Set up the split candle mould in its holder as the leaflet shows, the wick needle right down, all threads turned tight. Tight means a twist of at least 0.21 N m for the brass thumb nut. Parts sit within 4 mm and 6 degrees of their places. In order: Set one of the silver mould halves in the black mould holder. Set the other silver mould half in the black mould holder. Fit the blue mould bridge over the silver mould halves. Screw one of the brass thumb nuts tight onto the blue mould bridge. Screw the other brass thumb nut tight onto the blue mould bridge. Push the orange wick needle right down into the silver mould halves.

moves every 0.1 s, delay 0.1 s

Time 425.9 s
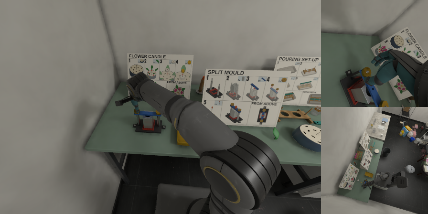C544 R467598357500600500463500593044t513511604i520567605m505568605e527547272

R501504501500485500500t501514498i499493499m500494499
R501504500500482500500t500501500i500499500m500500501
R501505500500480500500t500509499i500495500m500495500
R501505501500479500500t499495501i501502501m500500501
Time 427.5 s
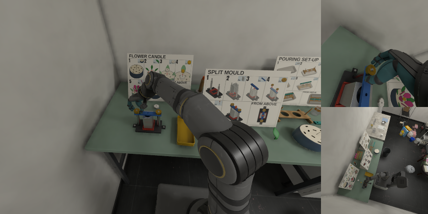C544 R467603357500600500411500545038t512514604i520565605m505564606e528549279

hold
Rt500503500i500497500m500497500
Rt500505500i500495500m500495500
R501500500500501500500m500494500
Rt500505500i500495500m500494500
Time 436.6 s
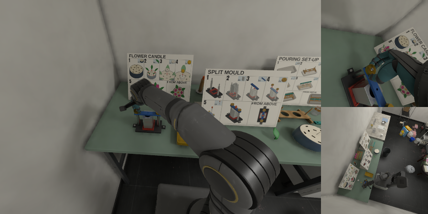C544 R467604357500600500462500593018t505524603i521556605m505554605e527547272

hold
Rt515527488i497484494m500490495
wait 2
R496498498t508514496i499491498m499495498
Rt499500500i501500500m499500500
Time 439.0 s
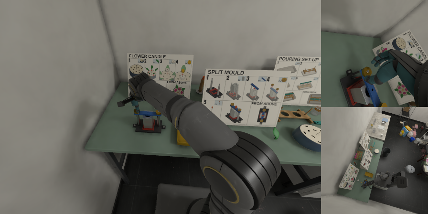C544 R467598357500600500456500590037t513515604i520565605m505565605e527547272

R501505501500479501500t500499500
R501506500500479501500i500501501
R501506500500479501500
R501505500500479500500
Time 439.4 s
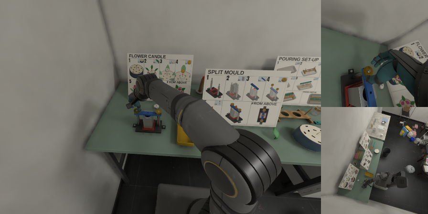C544 R467600357500600500435500576036t513515604i520564605m505564605e528547273

R501505501500480500500
R501504501500481500500
R501504501500483500500
R501503501500486500500
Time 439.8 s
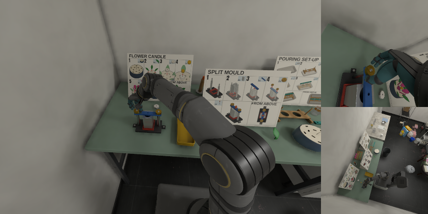C544 R467602357500600500419500559037t513514604i520565606m505564605e528548276

R501503500500490500500
R501502500500494500500
R501500500
hold
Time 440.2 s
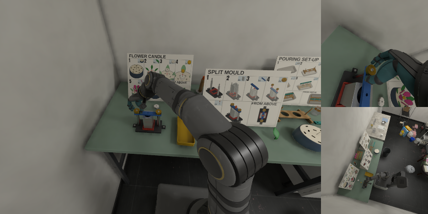C544 R467603357500600500411500546037t513514604i520565606m505564605e528549279

hold
R501499500499499501500t500505500i500494499m500496500
hold
Ri500494499m500496500
Rt500504500i500496500m500496500
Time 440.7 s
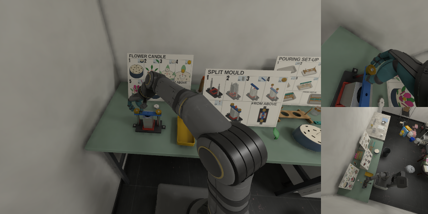C544 R467603357500600500411500545029t513518604i520560605m505561605e528549279

Rt500504500i500497500m500496500
Rt500499500i500497500m500496500
Ri500502500m500496500
Rt500506499i499498500m500499500
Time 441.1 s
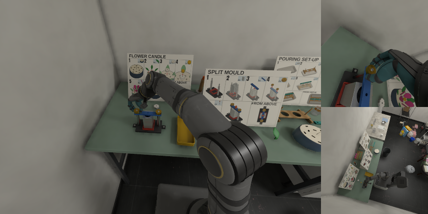C544 R467603357499600500411500545026t513518605i520557605m505557605e528549279

Rt501519495i499493498m500494497
R501500500500501500500t502524493i499489497m500491496
R501500500500507500500
R500500501500513500500i498490497m500490496
R500499501500518500500
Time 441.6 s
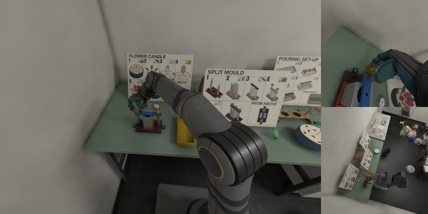C544 R467603357500600499413500549022t513522604i521556605m505556604e528549278

R500499501500520500500
R501499501500520500500t505524492i498489497m499489496
R501500501500521500500t507527489i498488496m499487495
R501500501500521500500t508530488i498486496m499486495
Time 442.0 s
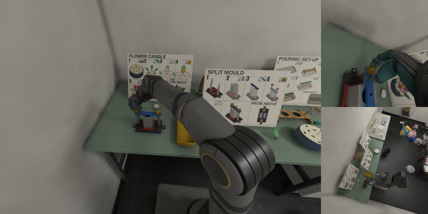C544 R467603357500600499426500568022t509522604i520556605m506556604e528548275

R501499501500521500500t509530488m499486494
R501499501500520500500
R501500501500520500500t512529488
R500500500500521500500
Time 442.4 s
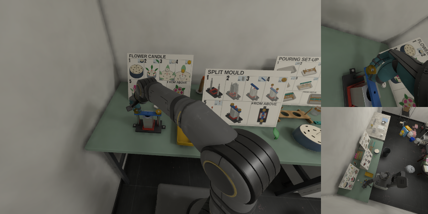C544 R467603357500600499445500583020t507523604i521555605m505555604e528547273

R500499500500520500500
R500499500500514500500t514529488i497485495m499488495
R500499500
Rt517529488
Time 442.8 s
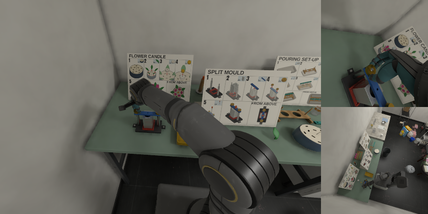C544 R467603357499600500463500593018t505524603i521556605m505554604e527547272

hold
Rt516528488i497484494m500492497
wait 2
Rt509515495i498491497m500496498
R496498498500500500500t499500500i500499500m500501500
Rt500499500i500501500
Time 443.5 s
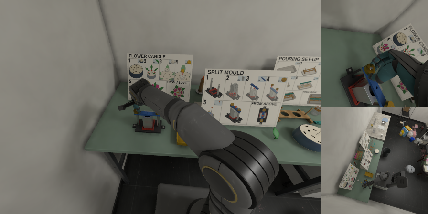C544 R467603357500600500464500593017t508524603i521556605m504551604e526547272

R497497498t500499500i500501500m500502500
R498496499t502499500i500502500m500502500
R498494499t502498500i500503500m500503500
R499492499t504491500i500508500m501509500
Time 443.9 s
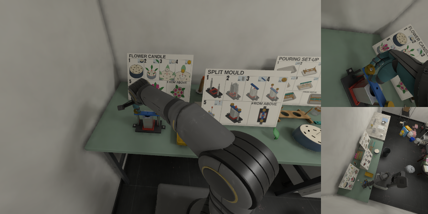C544 R467603357500600500464500593024t506521604i521559605m504555604e527547272

R500490499t506488500i499509500m501514500
R501488500t506490501
R501487501t503496501i499503500m501506501
R501491501
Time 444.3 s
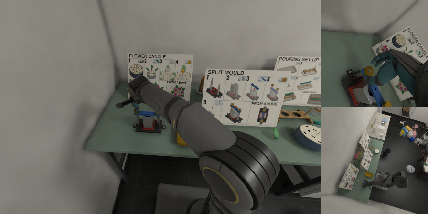C544 R467599357500600500464500593045t512510604i520567605m505568605e527547272

Rm500499501
Rt500501500m500499500
hold
hold
R501501500500495500500t500501500i500499500m500499500
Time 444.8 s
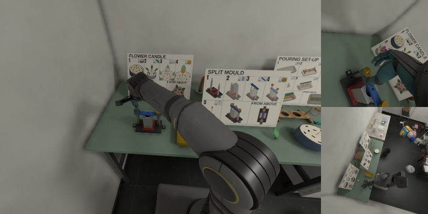C544 R467598357500600500464500593044t512511605i520568605m505568605e527547272

R501502500500490500500t501509499i500495499m500496499
R501503501500485500500t500502500i500498500m500498500
R501504501500482500500t500508499i500496499m500496499
R501505501500480500500t500499500i500500501m500500501
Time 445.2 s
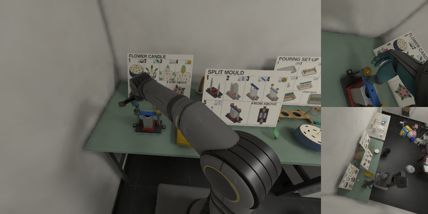C544 R467599357500600500450500587037t513515604i520565605m505565605e528547272

R501505500500480500500t500499500
R501505500500479501500i500501500
R501505500500479501500
R501505500500479501500
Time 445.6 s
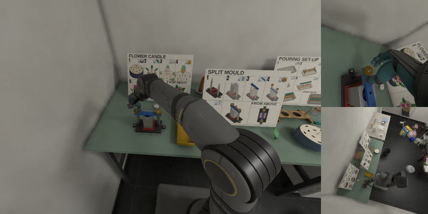C544 R467601357500600500430500572037t513515604i520564605m505565606e528547274

R501505500500480500500
R501505500500481500500
R501505501500483500500
R501503501500486500500
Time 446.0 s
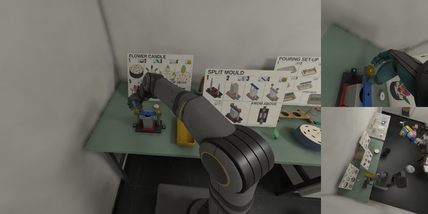C544 R467603357500600500416500554038t513514604i520565605m505565606e528548277

R501503501500490500500
R501501500500494500500
hold
hold
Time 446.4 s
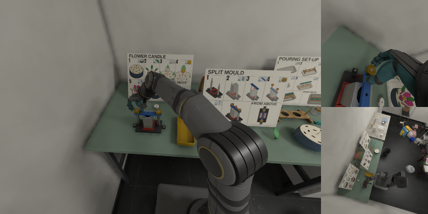C544 R467603357500600500411500546038t513514604i520565605m505565606e528549279

hold
R501500501t500503500i500498500m500496499
Rt500505500i500496500m500494499
hold
Rt500504500i500496500m500495500
Rt500504500i500496500m500496500
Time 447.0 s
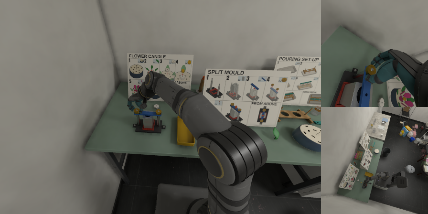C544 R467603357500600500411500546029t513518604i520561605m505560605e528549279

R501500500t500499500i500496500m500496500
Rt500498500i500496500m500496500
Ri500496500m500501500
Rt500507499i500498500m500498499
R502500500500501500500t501518496i499494498m500493497
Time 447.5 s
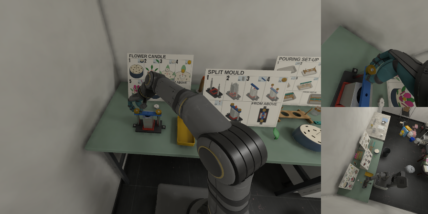C544 R467603357500600500411500546026t513518604i520557605m505557605e528549279

R502500500500507500500t502525492i498490497m499489496
R501499500500513500500t502523493
R501499501500518500500i498489497m499489496
R501499501500520500500t503523492i498488496m500488495
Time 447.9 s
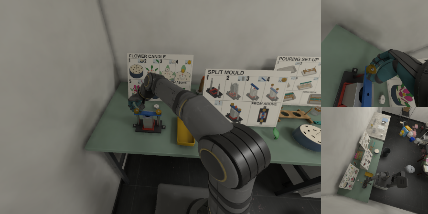C544 R467604357500600500417500556022t511521604i520556605m505556605e528548277

R501499501500521500500t505527490i498487496m500487495
R501499501500521500500t507529488i498486495m500485494
R501499501500520501500
R501499501500520500500t509529488i498486495
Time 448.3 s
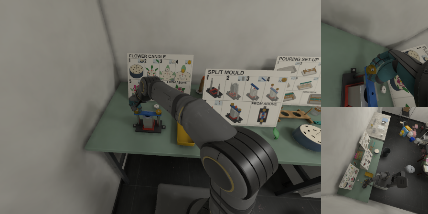C544 R467604357500600500433500575021t508522604i520555605m506556605e528547274

R501499501500520500500t510529489
R501499501500521500500
R500499500500521500500t512529489
R500499499500520500500
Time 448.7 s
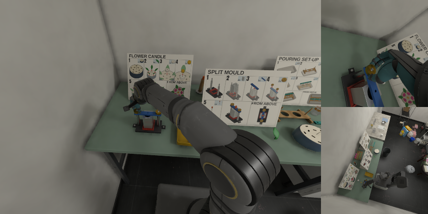C544 R467604357500600500453500588019t506523603i521555605m506554605e527547272

R500499500500514500500t514528488i497486495
Rt516528488
hold
R497499498
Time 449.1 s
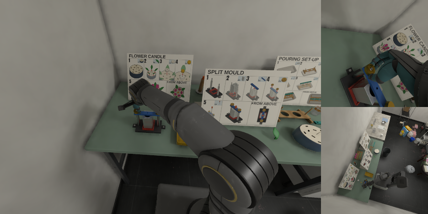C544 R467604357500600500464500593016t507524603i521555605m505551603e526547272

Rt515528488i497484495m499492496
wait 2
Rt508515496i498491498m500496499
R496498498t499500500i500499500m501500500
R496497498t500499500i500501500m501501500
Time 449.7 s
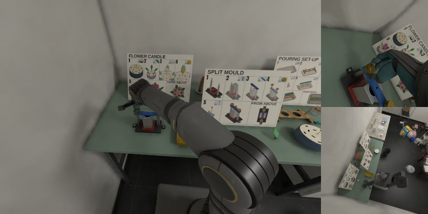C544 R467603357500600500465500594018t507523604i521557605m504551604e526547272

R497497498t501499500i500501500m501502500
R497496498t502499500i500502500m500502500
R497495498t502498500i500503500m500502500
R498492499t504491500i500509500m500510500
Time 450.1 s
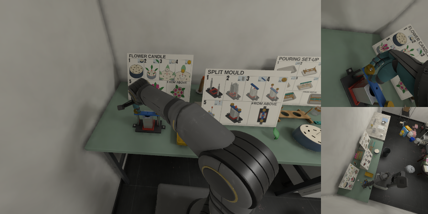C544 R467603357500600500465500594023t506521604i521558605m505554605e527547272

R500490499t506488500i499510500m501515500
R501488500t506490501i499507500m501515500
R501487500t503496501i499502500m501507501
R501491500m500500501
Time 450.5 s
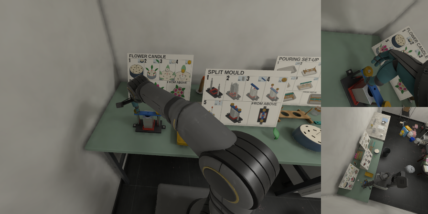C544 R467599357500600500464500593047t513509604i520568605m506570605e527547272

Rt500502500m500498500
hold
hold
R500505500t500503500i500497500m500497500
R500511500t500504500m500498500
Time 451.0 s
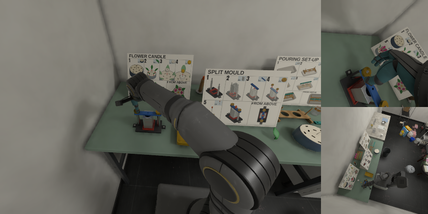C544 R467598357500600500464500593044t513511604i520567605m506568605e527547272

R500515500t501514498i499493499m500493499
R500514500t500503500i500498500m500499500
Rt500498500i500501500
Rt499494501
